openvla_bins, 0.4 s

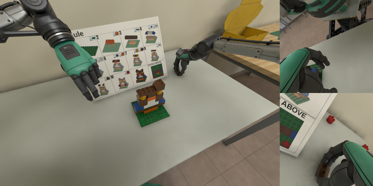R 228 -128 593, 5 66 75, -24 -72 65, 28, tips 15 23 125, 24 66 126, 6 66 126, -10 40 66, -21 39 59. L -168 -9 327, 5 67 74, -68 -52 52, 54, tips 15 -12 124, 24 -81 125, 6 -81 125, -10 -40 66, -21 -39 60. Base. Head 8 30. Camera 382, -4 -67 -74

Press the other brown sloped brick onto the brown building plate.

116 124 100 128 128 128 29 131 153 116 126 116 122 127 115 122 128 128 124 129 129 124 128 128 128 128 128 128 142 128 128 128 128 128 128 128 128 128 128 128 128 128 128 128 128 128 128 128 128
